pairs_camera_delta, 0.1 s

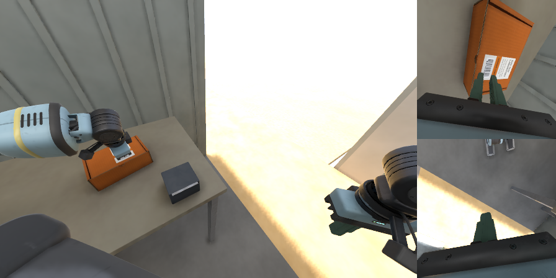R 305 213 330, 0 77 64, -96 -17 21, 0. L -348 52 559, -33 43 84, -58 -79 18, 14. Base. Camera 536, 0 -77 -64

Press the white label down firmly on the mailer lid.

R: position x=+0 y=+0 z=+0 | L: position x=-1 y=-10 z=-5 rotation rx=-4.8 ry=+2.9 rz=-3.5 | base forward=+0 left=+0 turn_left=+0.0
